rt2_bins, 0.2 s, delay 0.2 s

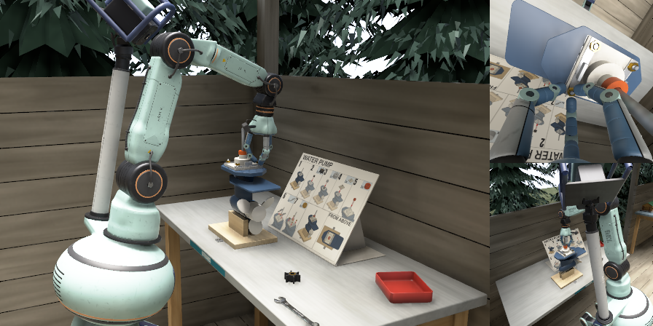R 379 53 997, -8 9 -99, 14 99 7, 16, tips 0 -18 147, 11 6 145, -15 9 146. Base. Camera -430 -1376 1313, 46 87 -20, 88 -47 0

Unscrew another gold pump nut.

0 128 128 132 128 128 128 214 128 129 127 129 129 129 128 128 128 128 128 128
